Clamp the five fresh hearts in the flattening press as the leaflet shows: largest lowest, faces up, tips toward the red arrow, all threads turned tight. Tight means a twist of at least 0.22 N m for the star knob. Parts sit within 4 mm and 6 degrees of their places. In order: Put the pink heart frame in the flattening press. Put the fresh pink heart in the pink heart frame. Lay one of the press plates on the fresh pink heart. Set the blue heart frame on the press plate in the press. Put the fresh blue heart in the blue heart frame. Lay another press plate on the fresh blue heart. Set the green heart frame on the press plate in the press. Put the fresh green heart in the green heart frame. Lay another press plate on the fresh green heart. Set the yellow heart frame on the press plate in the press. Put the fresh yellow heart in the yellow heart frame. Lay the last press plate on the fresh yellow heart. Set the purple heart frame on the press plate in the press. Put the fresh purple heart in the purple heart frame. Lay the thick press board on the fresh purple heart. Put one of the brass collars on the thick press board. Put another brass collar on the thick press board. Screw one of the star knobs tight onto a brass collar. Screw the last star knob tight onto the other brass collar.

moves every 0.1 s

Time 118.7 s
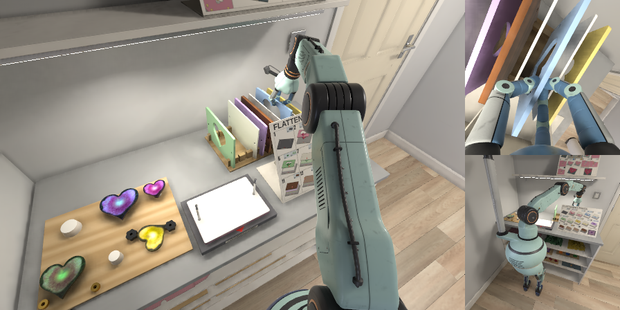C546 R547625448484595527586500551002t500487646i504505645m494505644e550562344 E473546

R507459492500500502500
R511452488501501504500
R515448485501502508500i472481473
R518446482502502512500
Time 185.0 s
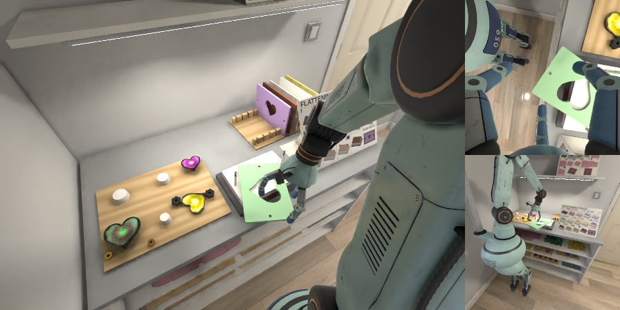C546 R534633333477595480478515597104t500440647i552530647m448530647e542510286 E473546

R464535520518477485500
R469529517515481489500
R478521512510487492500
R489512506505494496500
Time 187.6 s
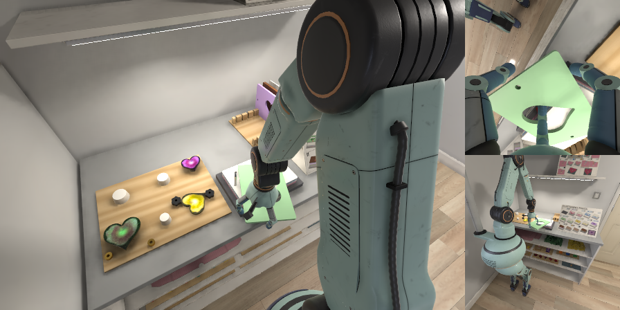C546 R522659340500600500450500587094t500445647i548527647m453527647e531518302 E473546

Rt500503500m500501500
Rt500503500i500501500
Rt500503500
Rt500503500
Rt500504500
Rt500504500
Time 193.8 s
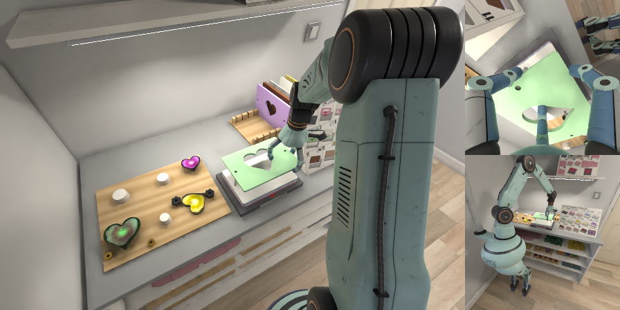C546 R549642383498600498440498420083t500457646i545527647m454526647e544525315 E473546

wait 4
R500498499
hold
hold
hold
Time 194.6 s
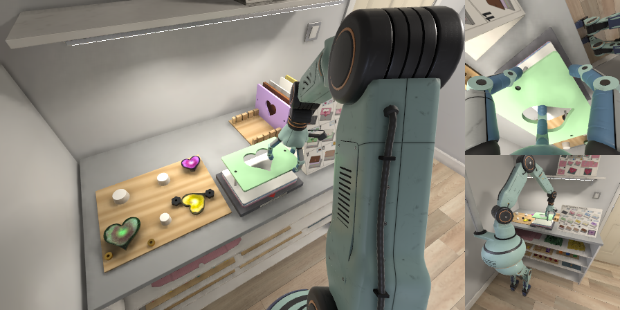C546 R549642383498600499440498420083t500457646i545527647m454526647e544525315 E473546

R500508500
R500518500
R501524500t499526493i464482489m540480487
R501526500
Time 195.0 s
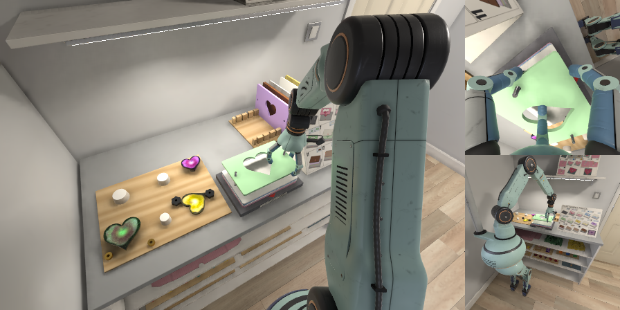C546 R549648383498600498440497420083t500457646i545527647m454527647e545528319 E473546

R500522500
R500516500500499500500
R500511499
R500507500
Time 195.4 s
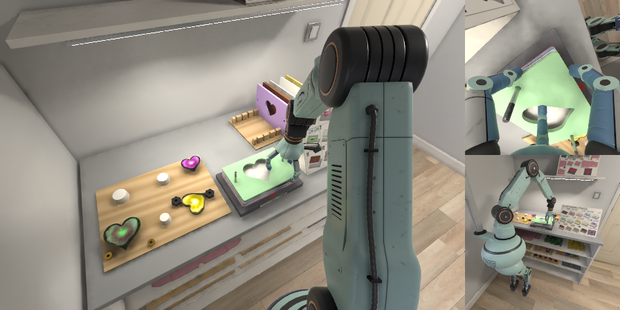C546 R549656383498600498441498420083t500457646i545527647m454527647e545532323 E473546

R500503500
hold
hold
R500500499t499519496i472486494m531484493
Rt500507499i490495499m511495499
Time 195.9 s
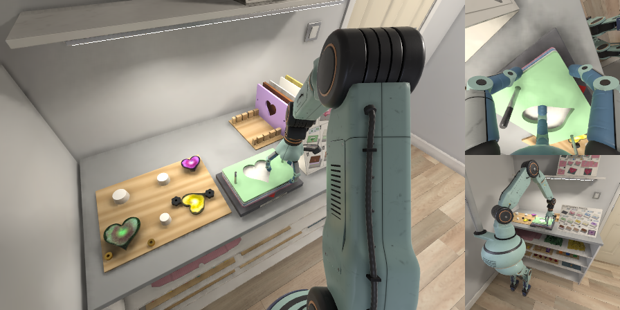C546 R549658383498600498441498420083t500456646i545527647m453527647e545532323 E473546

R500499500t500499500i501501500m499501500
Rt500497500i503502500m498502500
Rt500495500i504502500m496502500
R500499500500500500500t500489500i505502500m495503500
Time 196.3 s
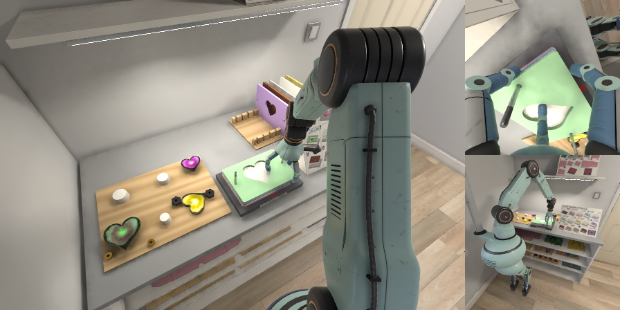C546 R549657383498600498441498419091t500452646i548529647m450529647e545532324 E473546

Ri503501500m497502500
Rt500494500i499499500m501499500
Ri498498500m504498500
R500499500
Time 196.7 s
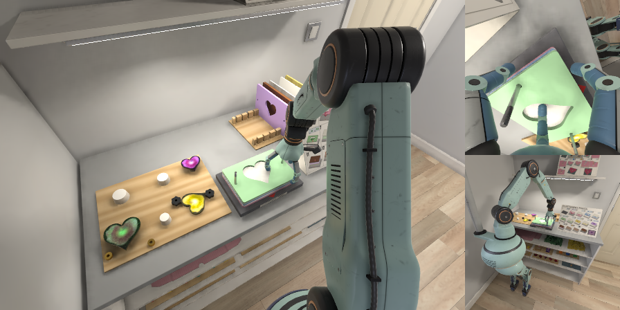C546 R549657383498600498441498419098t500444646i549529647m449529647e545532323 E473546

R500496500
R500484500
R500471499
R499462499500501500500
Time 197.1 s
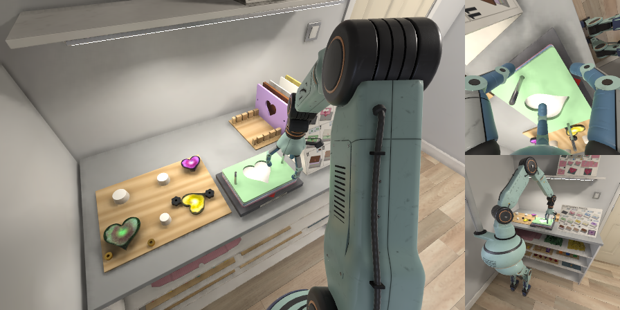C546 R549648383498600499441498420096t500445646i549528647m451528647e544529320 E473546

R495459498500503500500
R482465492499512500500
R468473486499521500500
R459482482499526499500
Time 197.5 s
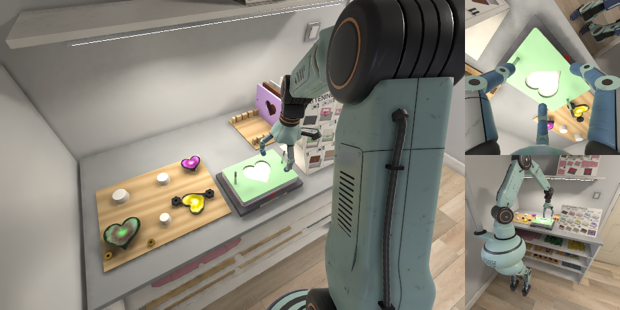C546 R539634379499600499424498435096t500444646i549528647m451528647e541521310 E473546

R456488480499528499500
R455491480499529500500
R454493480499530500500
R454495480499529500500
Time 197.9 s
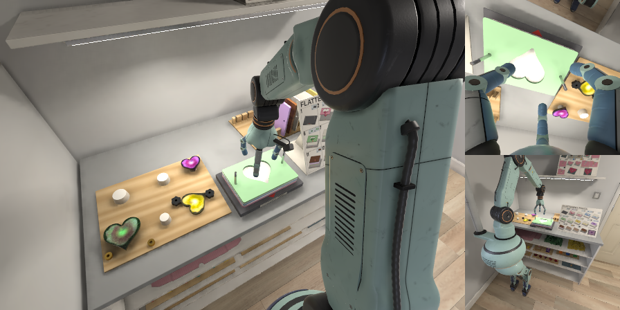C546 R520630370500600499403500474096t500444646i549528647m451528647e534517302 E473546

R455496480499529500500
R455496480499529500500
R456497480499529501500
R457498480500529501500
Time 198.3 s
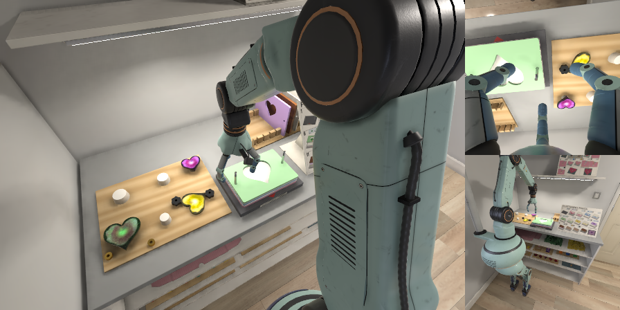C546 R500629361500600498402500518096t500444646i549528647m451528647e529516297 E473546

R458499481500529500500
R457500481499529500500
R457500481499529500500
R458501481500529500500
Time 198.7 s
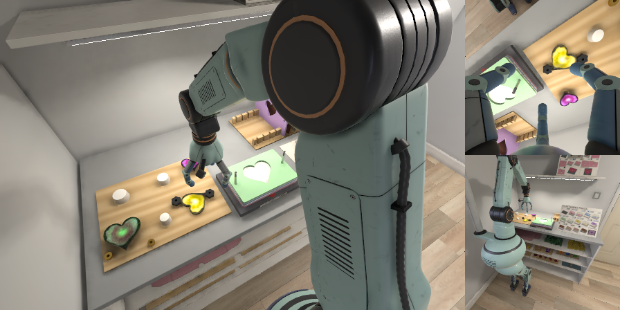C546 R481629352501600498419502559096t500444646i549528647m451528647e522516294 E473546

R458501481500530501500
R457502481500530501500
R456504480500530500500
R455505480500530500500
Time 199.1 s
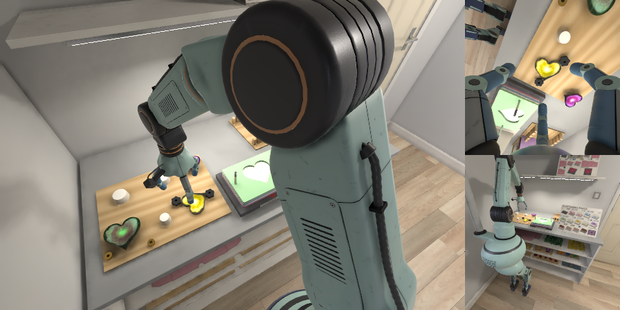C546 R462630343502600499454502589096t500444646i549528647m451528647e514519294 E473546

R454507479500530501500
R454510479500530501500
R452513478500531501500
R452518478500531501500
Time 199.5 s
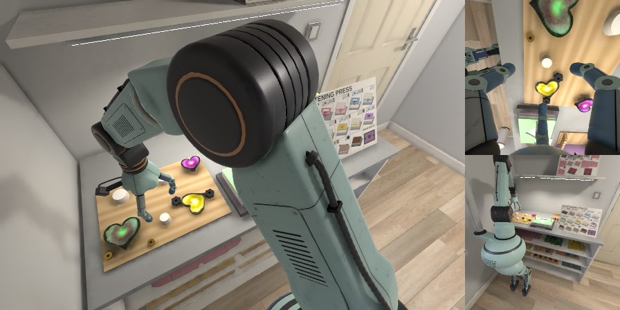C546 R441635334501600499498501600096t500444646i549528647m451528647e503524293 E473546

R452522478500531501500
R452526479500532501500
R453528480500531501500
R462524483500525501500
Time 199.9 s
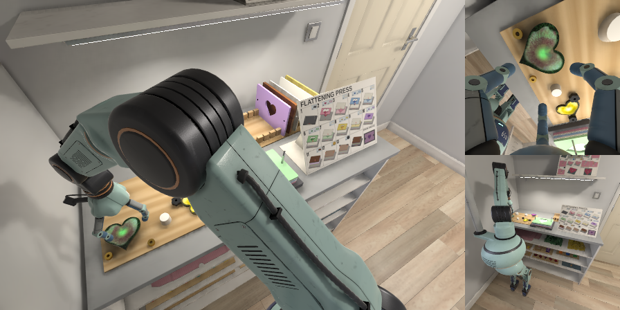C546 R423645326501600499539500592096t500444646i549528647m452528647e487535293 E473546

R473517488500518501500
R486509494500510501500
hold
R500500500
